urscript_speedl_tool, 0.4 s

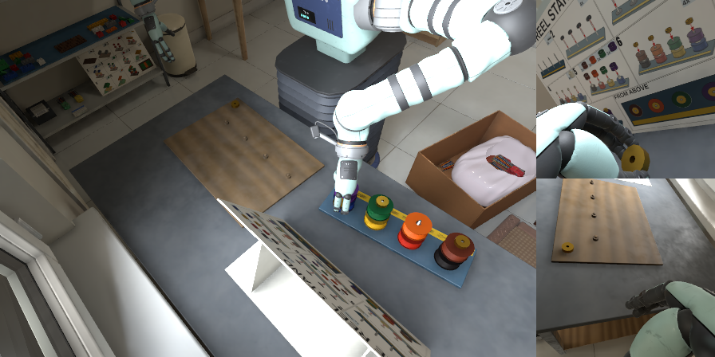R -363 599 1019, 30 89 33, 2 34 -94, 81, tips 13 -10 103, 18 89 104, 3 90 105. L 116 642 410, 0 100 0, 11 0 99, 20, tips 13 -23 104, 20 -56 105, 5 -55 104. Base. Camera 1500, -6 80 60, 100 7 0

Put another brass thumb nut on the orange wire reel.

speedl(in_tool([0.000, 0.000, 0.000, 0.00, 0.00, 0.00]), a=5) # right
rq_move(0) # right
set_thumb([0.000, 0.000, 0.000]) # right
set_index([0.000, 0.000, 0.000]) # right
set_middle([0.000, 0.000, 0.000]) # right
speedl(in_tool([-0.219, -0.057, -0.032, 0.00, 0.00, -0.05]), a=5) # left
rq_move(239) # left
set_thumb([0.000, 0.000, 0.000]) # left
set_index([0.000, 0.000, 0.000]) # left
set_middle([0.000, 0.000, 0.000]) # left
set_base([0.000, 0.000, 0.000])
